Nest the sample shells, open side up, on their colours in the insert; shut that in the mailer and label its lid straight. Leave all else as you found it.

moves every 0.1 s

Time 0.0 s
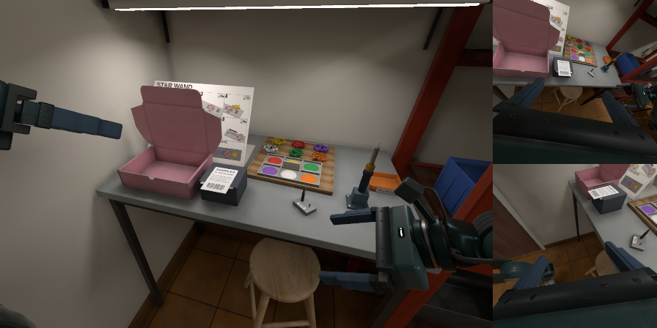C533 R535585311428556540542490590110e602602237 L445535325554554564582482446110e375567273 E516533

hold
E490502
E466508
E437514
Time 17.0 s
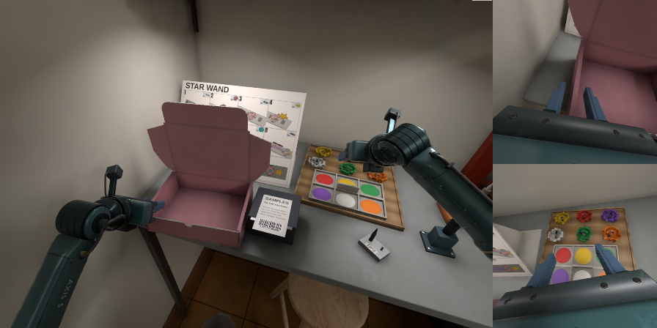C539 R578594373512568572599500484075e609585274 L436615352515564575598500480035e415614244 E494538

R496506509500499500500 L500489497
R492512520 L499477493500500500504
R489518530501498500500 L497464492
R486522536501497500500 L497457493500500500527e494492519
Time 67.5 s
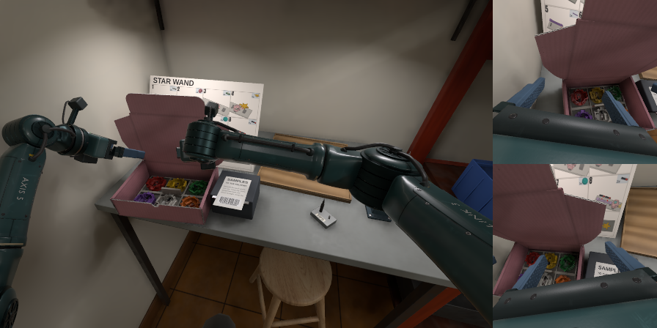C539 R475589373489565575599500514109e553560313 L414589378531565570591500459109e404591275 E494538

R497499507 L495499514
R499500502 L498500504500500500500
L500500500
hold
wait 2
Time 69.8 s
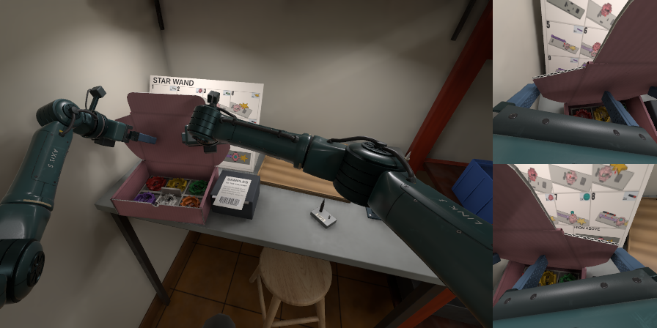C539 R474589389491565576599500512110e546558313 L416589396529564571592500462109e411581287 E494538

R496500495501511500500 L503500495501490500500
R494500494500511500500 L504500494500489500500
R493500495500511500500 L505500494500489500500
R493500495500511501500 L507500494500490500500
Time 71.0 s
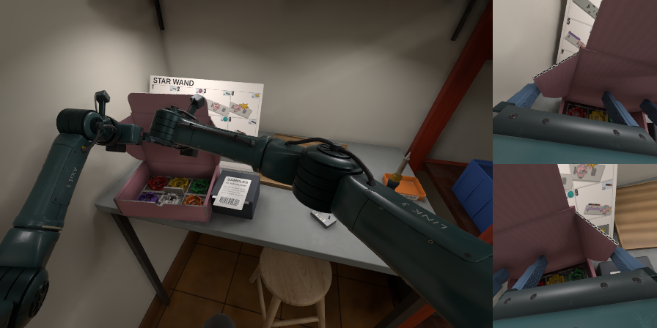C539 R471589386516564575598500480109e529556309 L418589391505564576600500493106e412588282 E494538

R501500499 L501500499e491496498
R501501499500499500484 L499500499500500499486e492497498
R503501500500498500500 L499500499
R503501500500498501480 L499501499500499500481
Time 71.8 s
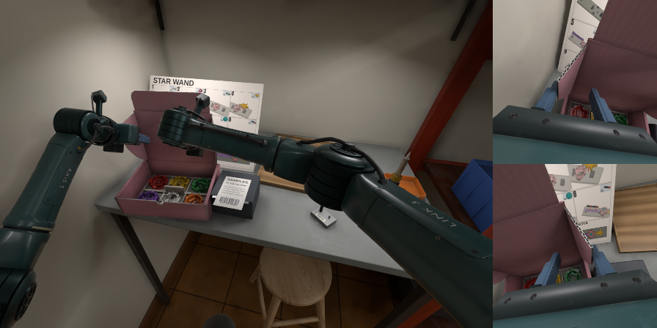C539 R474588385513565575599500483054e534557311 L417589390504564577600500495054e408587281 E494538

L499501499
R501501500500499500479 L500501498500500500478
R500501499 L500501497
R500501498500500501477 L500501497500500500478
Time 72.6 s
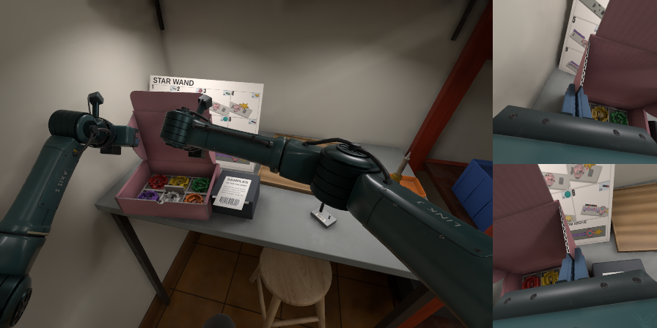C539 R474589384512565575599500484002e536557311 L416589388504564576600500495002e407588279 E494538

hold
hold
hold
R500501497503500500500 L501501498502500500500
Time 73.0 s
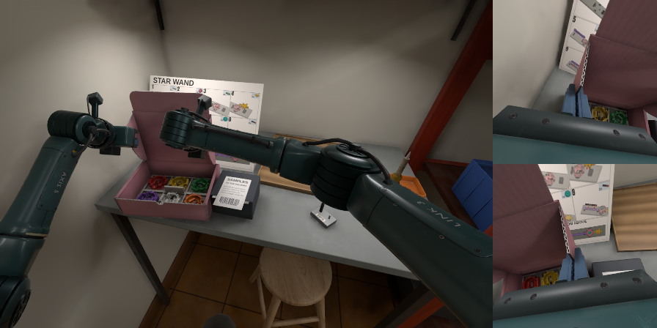C539 R474589383512564576599500484002e536557311 L416589387504564577600500495002e407588279 E494538

R499503493506499500500 L500503494505500500500
R498505490509499500500 L499504490508500499500
R498506488510500499500 L498506488510500499500
R497508487511500499500 L498508488511500499500
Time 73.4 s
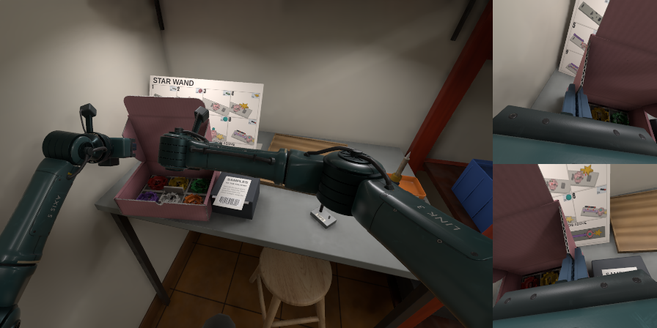C539 R474590379513552584599501485002e539560311 L415590383505552585600499495002e405595271 E494538

R497510486511500499500 L497509488511500499500
R496512485511501499500 L497511488511501499500
R496514485511501499500 L496512487511501499500
R495516485511501499500 L495514487511501499500
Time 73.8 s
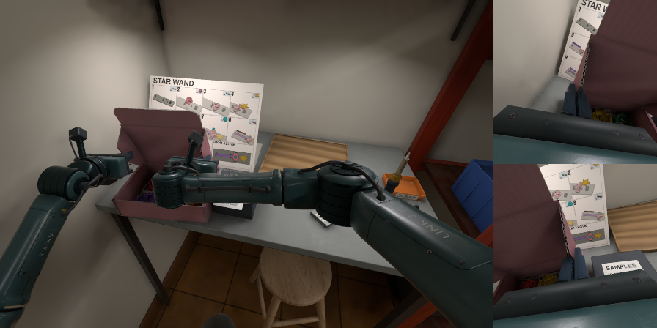C538 R472593374515533593599502484002e538565310 L414594378507533594600498493002e403603259 E494538

R495518485510501499500 L495516488510501498500
R494519485510501499500 L494516489510501498500
R494520486510501499500 L495517490511501498500
R494520487510501498500 L494517492511501498500
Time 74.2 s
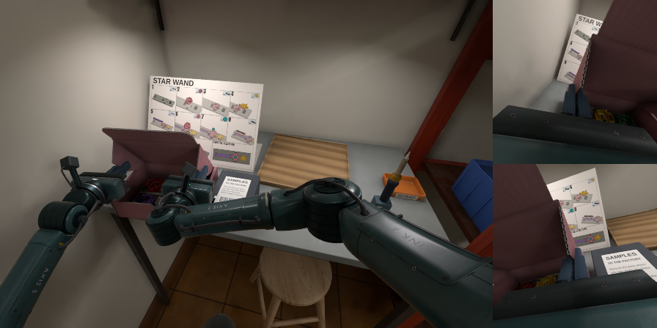C538 R471597369517514597598504482002e533570307 L413598374509515598600498491002e403608247 E494538

R494520488509501498500 L494517492510500498500e502506484
R496520491505500499500 L495517494506500499500e503505488
R498520493500500499500 L497517496501500499500
R499521495 L498518497
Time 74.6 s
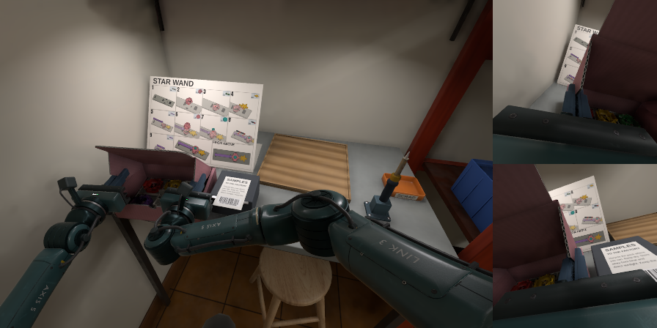C538 R469602365518502598598504482003e529574304 L411603371510501599599497490003e402609242 E494538

R499522495 L498520497
R499517497 L498514500
R499515498 L498512500
R499513499 L498510501
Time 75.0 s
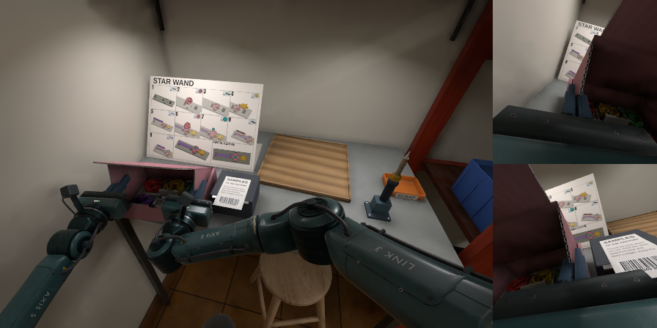C538 R469606364518501598598504482002e528577302 L411606370510500599599497490002e402609241 E494538

R499513499 L499510501
hold
hold
R500509500
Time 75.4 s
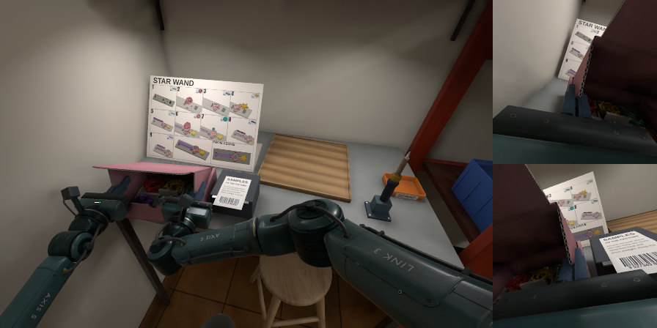C538 R469607364518500598598504482002e528578302 L411608370510501599599497490002e402609240 E494538

hold
R500507500 L499504501497500500510
R500506500 L499503501498500500507
R500504500 L499501501499500500512
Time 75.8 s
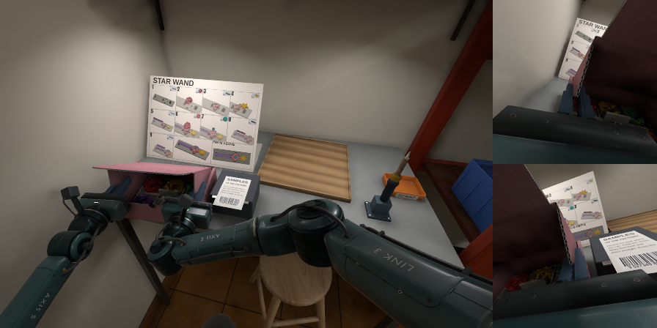C538 R469607364517501598598504483002e528578302 L411608370510501599599497490009e402609240 E494538

L500500500
L500498498500500500500
L499497488
L497496477
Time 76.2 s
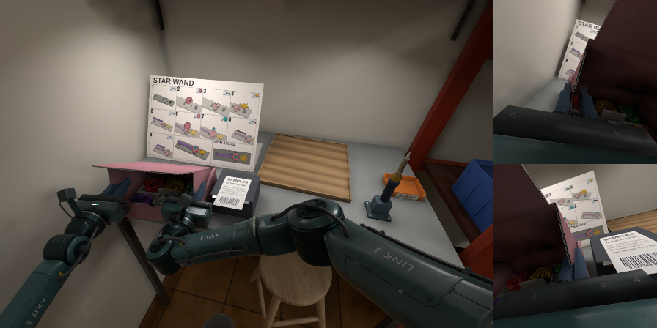C539 R469607363518502598598504482002e528578302 L411607367511501599599496489016e402609238 E494538

L495496464500499500500
L494494456
L495490459496500501497
L495484467492501502495
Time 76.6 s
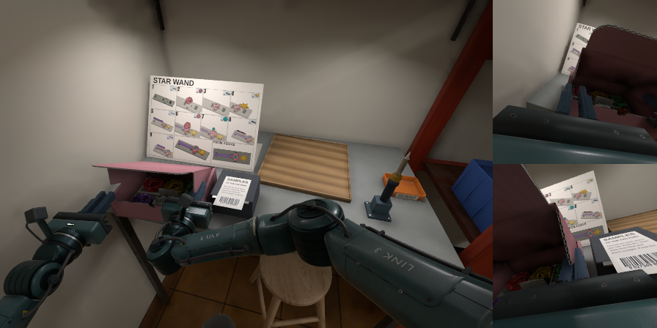C538 R469607364518502598598504482002e528578302 L409603349510505599599497490011e402610221 E494538

L495477476487502503500
L496472482484503504497
L500467487482504504500
L505464491482505503500
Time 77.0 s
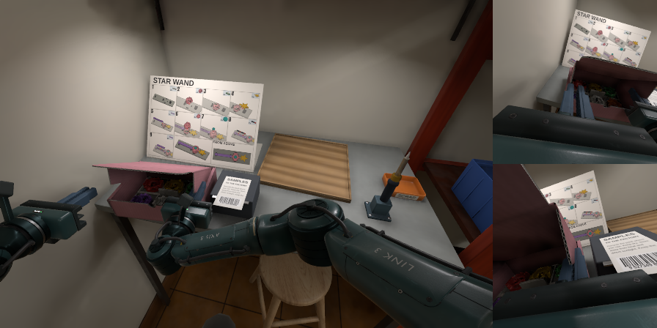C538 R469607364518502598598504482002e528578302 L409592342513526596599500486007e395605219 E494538

L511462495483506503500
L516461498483507503493
L520465503483507503500
L522473507485506503500
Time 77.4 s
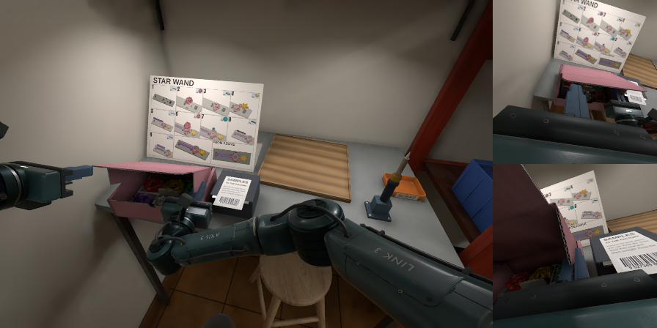C539 R469607364518502598598504482002e528578302 L415576340520549585597500477000e382593237 E494538

L528488516489506503500
L533501524493505502500
L530507524495504502500
L523506518497503501500
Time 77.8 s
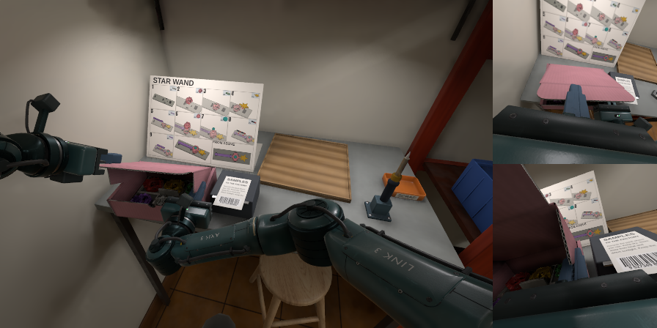C539 R469607363518502598598504482002e528578302 L428575349523561576596500471000e384588256 E494538

L512503510
L504502503
hold
hold
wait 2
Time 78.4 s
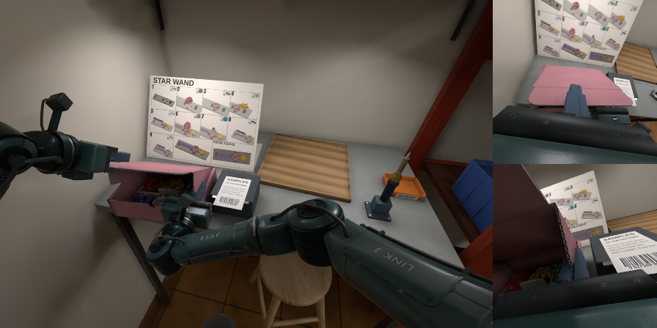C539 R469607364518502598598504482002e528578302 L430575351524561575595500470000e387588259 E494538

L499500501
L498501502
hold
hold
hold
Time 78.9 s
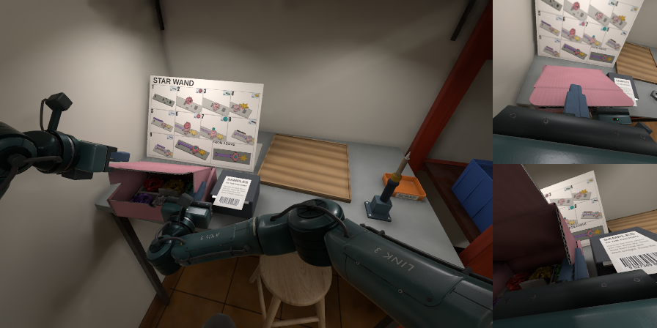C539 R469607364518502598598504482002e528578302 L430575351524561575595500470000e386588259 E494538

L499506496
L499511491501500500500
L499515490502500499500
L499517492502500499500
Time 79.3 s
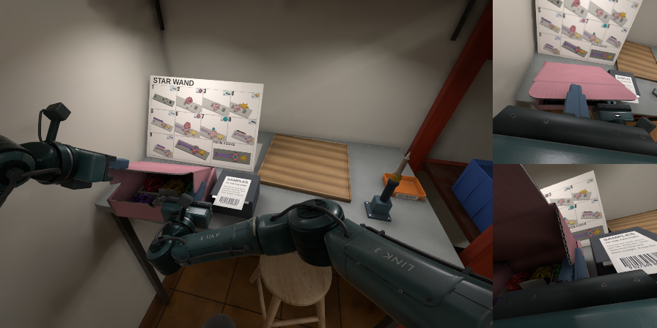C539 R469607364518502598598504482002e528578302 L430579348524560576595500470000e385590254 E494538

L499519494503500499500
L499520496505500498500
L499520498506500498500
L500521500508500497500
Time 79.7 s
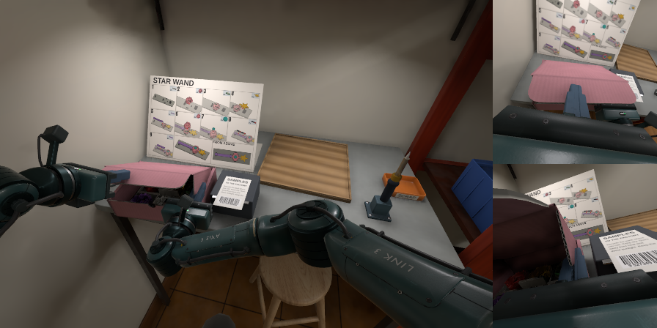C539 R469608363517502598598503483002e528578302 L429584346525554581595500470000e385594244 E494538

L501522504511500496500
L501521507513500496500
L500518510515499495500
L500515511515499495500
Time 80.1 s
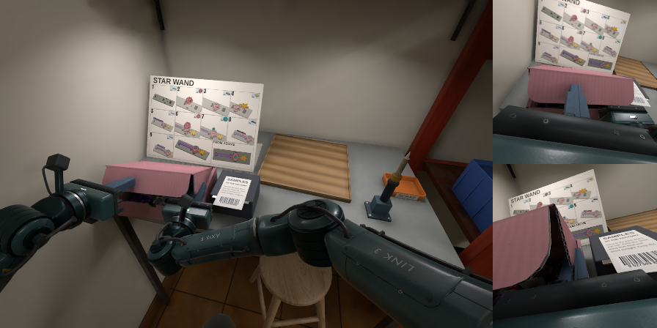C539 R469608364518502598598503482002e528578302 L430592349529533590595500470000e390602234 E494538

L501513512512499496500
L501512512510500497500
L501511513508500497500
L501510512506500498500
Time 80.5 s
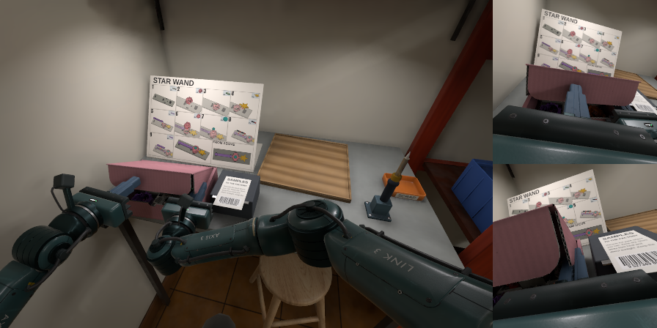C539 R469608364519502598598503481002e528578302 L430595354530514594595500470000e395605231 E494538

hold
L501504502498500500500
L500498495493500501500
L500492489489500503500
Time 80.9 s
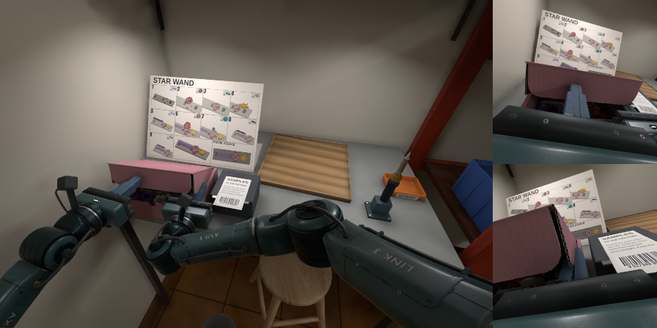C539 R469608364519503598598502481002e528578301 L430596354530515594595500470000e395605232 E494538

L500487488487500504500
L500485490486500504500
L500483493485501504500
L500481494484501504500
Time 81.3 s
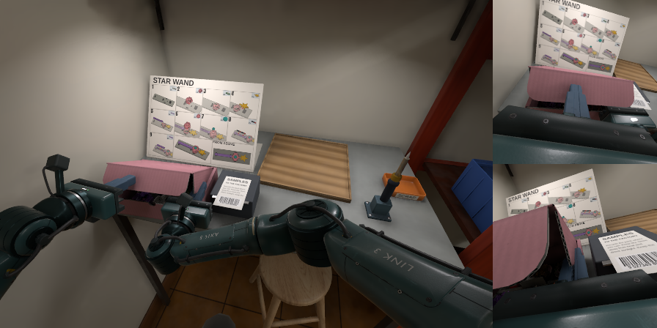C539 R469607364519503598598503481002e528578301 L430589349528536589595500470000e390601236 E494538

L500483496487500504500
L500488497491500503500
L499494498495500502500
hold
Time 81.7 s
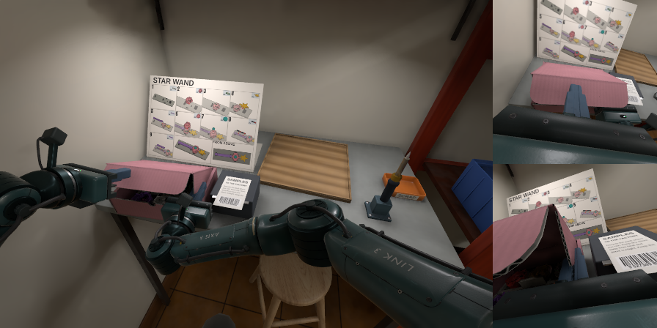C539 R469607364519503598598503481002e528578301 L429584347526550583595500470000e387596244 E494538

L500500500
hold
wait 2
L500495509496500501511
L500490519492500502534
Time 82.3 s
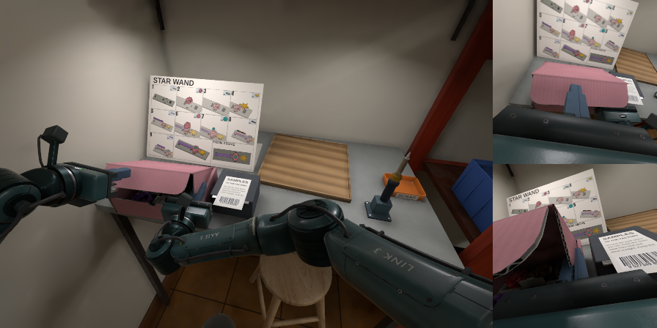C539 R469607364519503598598503481002e528578302 L429584348526551582595500470000e387595247 E494538

L500488530488499504500
L500492537485498505540
L501501542484497505540
L502512543483497505540
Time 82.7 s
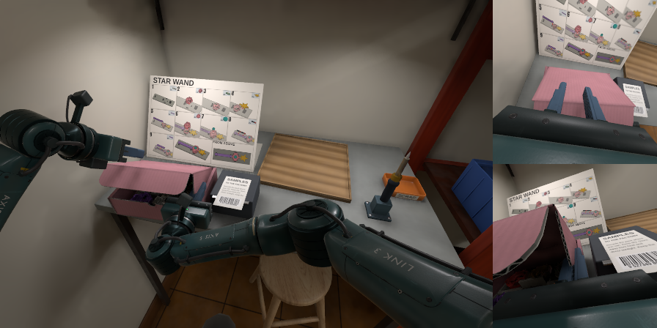C539 R469607363518503598598503481002e528578301 L429580364520569570596500473037e392586270 E494538

L503520544483496504540
L503524543484495504540
L503528541486496504540
L504531540489497504540
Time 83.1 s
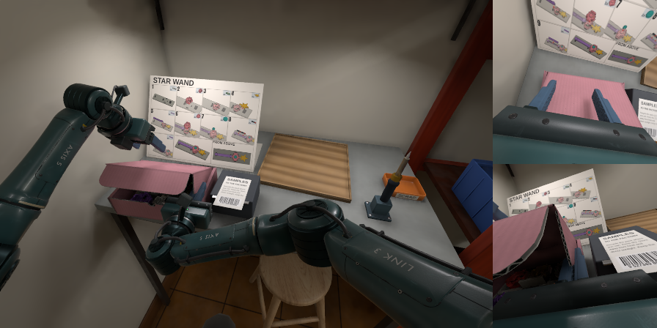C539 R469607363518503598598503481002e528578301 L431590382512585552598499479073e406575288 E494538

L504532536492497503532
L504531532495497502527
L503528526497498501500
L503524520498499501500
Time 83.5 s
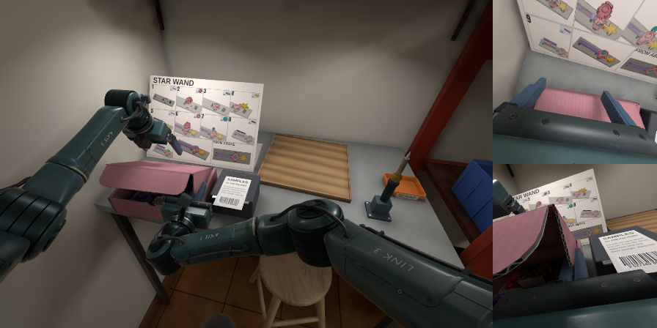C539 R469607363518503598598503481002e528578301 L433603396508590543598500482109e421565298 E494538

R500501501499500501510 L502522515498499501500
R500501501500500500507 L501523507
R500500501500500500510 L500524500
R499499500 L498519494
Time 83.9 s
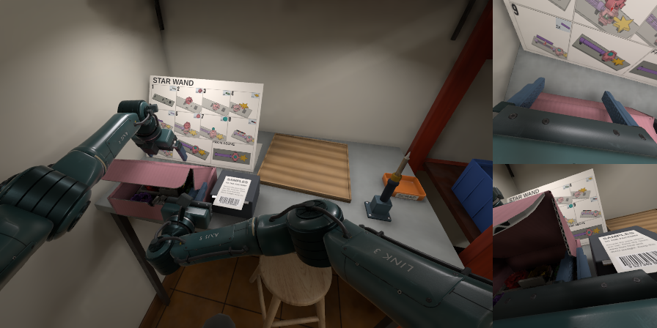C539 R469608364519503598598503481011e528578301 L433612399507591541598500483109e429560301 E494538

R499498499 L498510490
R499497491 L499505491
R497496480e498498500
R494496467 L500502499
